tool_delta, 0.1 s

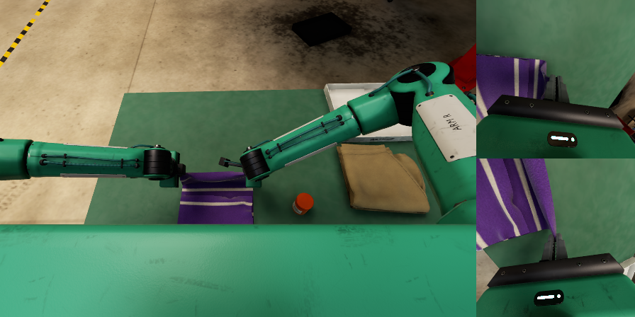R 48 711 343, 0 94 33, 1 -33 94, 4. L -212 710 343, 0 95 33, -1 -33 94, 3. Base. Head 0 60. Camera 1604, 0 87 49, 100 0 0

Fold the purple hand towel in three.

R501484488493500500497 L501483488494500500498 B500500500
